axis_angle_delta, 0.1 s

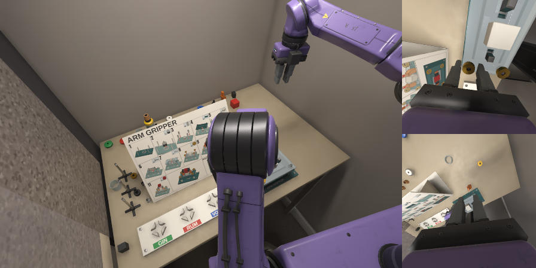R 590 -120 353, 0 0 -100, -18 -98 0, 21. L 435 34 92, 0 1 -100, -99 -17 -1, 37. Base. Camera 105 282 747, 63 -12 -77, -26 -96 -7

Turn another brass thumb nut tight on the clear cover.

right position: 0.0 0.1 0.0
left position: 0.0 0.1 0.0; rotation: -0.07 0.02 1.00 0.1; gripper: 0.0
base: 0.0 0.0 0.0
